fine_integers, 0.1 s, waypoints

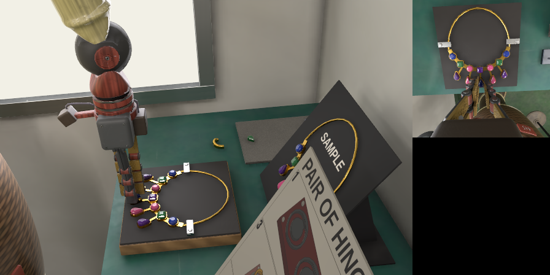R 325 212 59, -1 0 -100, 35 -94 0, 12. Camera 660 -314 567, -27 79 -55, 96 29 -6
32457,21151,5852,30866,5656,-123,1242

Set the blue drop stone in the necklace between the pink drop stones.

32450,21117,5382,30858,5881,28,1001
